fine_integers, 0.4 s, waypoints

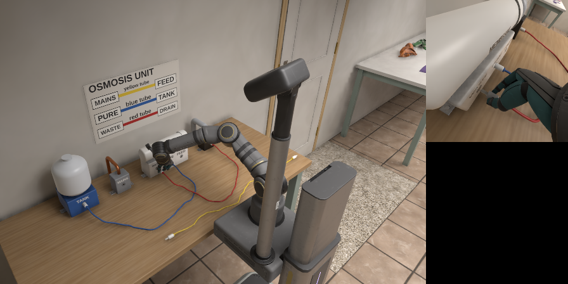R 600 145 49, 38 27 -88, 1 -96 -29, 4, tips 13 27 104, 13 50 105, 6 38 52. Base. Camera -493 802 1074, 61 -56 -56, -66 -75 2
59957,14520,4864,-27904,747,-5591,413,1299,2728,10445,1343,4953,10538,563,3848,5213,0,0,0

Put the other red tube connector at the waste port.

61110,14590,4959,-27901,747,-5612,0,1436,3920,10092,1520,3827,10128,562,3850,5204,6,-16,0
